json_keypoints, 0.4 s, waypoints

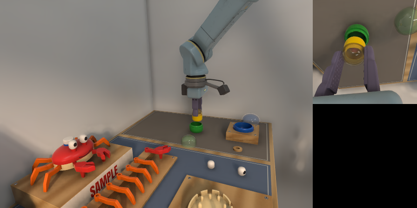R 530 -214 77, 0 0 -100, 0 100 0, 33. Camera 347 394 303, 45 -84 -29, -89 -46 -6
{"arm": {"points": [530.0, -213.8, 197.1, 529.6, -239.9, 77.1, 529.6, -187.4, 77.2]}}

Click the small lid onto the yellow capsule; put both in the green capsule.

{"arm": {"points": [529.8, -213.6, 197.0, 529.8, -235.0, 77.0, 529.8, -192.1, 77.1]}}
